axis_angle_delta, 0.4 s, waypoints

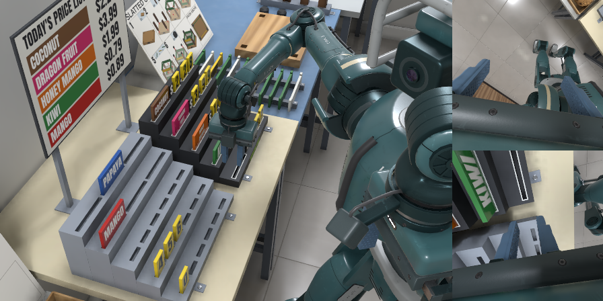R 279 -360 112, -1 -1 -100, -86 51 0, 28. L 268 318 543, 0 0 -100, 0 -100 0, 110. Base. Camera 516 598 1025, -17 -73 -67, -98 21 1

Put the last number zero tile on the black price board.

right position: 7.6 12.7 -0.2; rotation: 0.93 -0.36 0.02 0.5
left position: 0.0 0.0 0.0
base: 0.0 0.0 0.0
